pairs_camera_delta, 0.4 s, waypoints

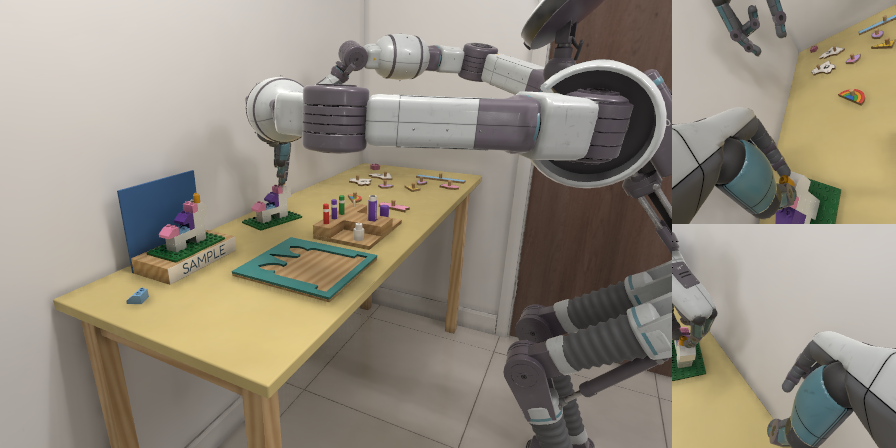R -61 -335 1525, 1 94 34, -100 -2 8, 26, tips 22 26 153, 22 90 155, 9 54 93. L -162 -142 1361, 0 93 37, -1 37 -93, 3, tips 21 -40 153, 24 -71 155, 9 -56 78. Base. Camera 461, -1 -94 -34

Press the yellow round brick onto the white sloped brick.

R: position x=+0 y=+0 z=+0 thumb thumb_x=+0 thumb_y=+0 thumb_z=+0 index index_x=+0 index_y=-1 index_z=+0 middle middle_x=+0 middle_y=+0 middle_z=+0 | L: position x=-1 y=+3 z=+3 grip=-3 thumb thumb_x=+1 thumb_y=-9 thumb_z=-2 index index_x=+2 index_y=+9 index_z=-2 middle middle_x=+0 middle_y=+0 middle_z=+0 | base forward=+0 left=+0 turn_left=+0.0
